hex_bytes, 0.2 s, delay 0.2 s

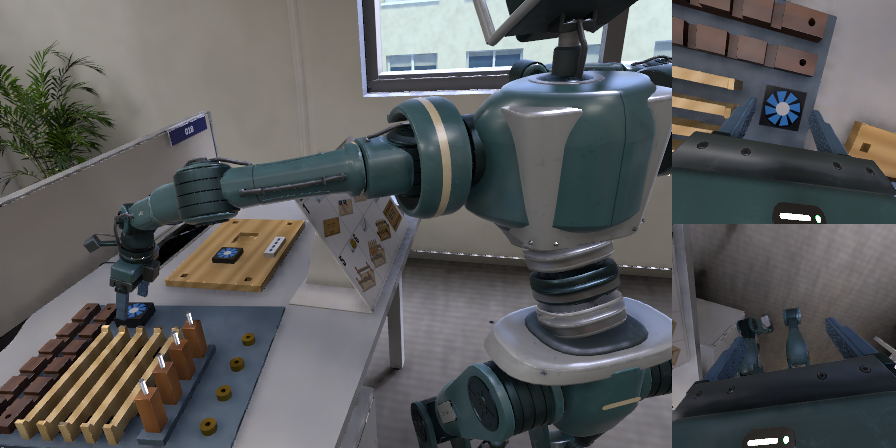R 389 396 1046, 0 100 0, 98 0 22, 110. L -484 550 852, -34 94 5, 14 0 99, 74. Base. Camera 605, -4 43 90, 100 9 0

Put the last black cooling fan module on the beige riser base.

8008008008008008000007FD7FE80C8008008008E6800800800
